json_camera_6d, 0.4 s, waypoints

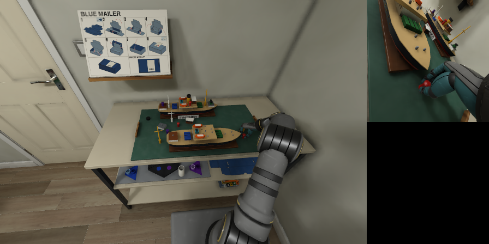R 346 78 801, 0 73 69, -63 -53 56, 6, tips 12 28 105, 18 47 106, 3 45 105. Base. Head -5 44. Camera 646, 0 -72 -69
{"arm": {"position": [0.346, 0.078, 0.801], "rotation": [-0.773, 0.435, -0.462, -0.634, -0.533, 0.560], "gripper": 0.006, "thumb": [0.012, 0.028, 0.105], "index": [0.018, 0.047, 0.106], "middle": [0.003, 0.045, 0.105]}, "base": [0.000, 0.000, 0.000], "head": [-0.082, 0.760]}

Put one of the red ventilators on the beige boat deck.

{"arm": {"position": [0.296, 0.020, 0.746], "rotation": [-0.825, 0.387, -0.411, -0.564, -0.570, 0.597], "gripper": 0.000, "thumb": [0.014, 0.038, 0.102], "index": [0.017, 0.039, 0.104], "middle": [0.003, 0.044, 0.104]}, "base": [0.000, 0.000, 0.000], "head": [-0.083, 0.760]}
